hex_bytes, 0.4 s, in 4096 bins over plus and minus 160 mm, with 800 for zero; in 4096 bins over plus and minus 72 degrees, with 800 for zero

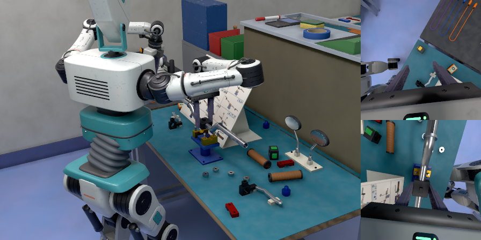R 63 771 1658, 0 100 0, -90 0 -43, 50. L -187 690 2056, -22 97 11, 45 0 89, 81. Base. Camera 930, -2 41 91, 100 5 0

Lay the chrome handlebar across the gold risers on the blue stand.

8137FC8358068007FDB118008008008008008005DE800800800
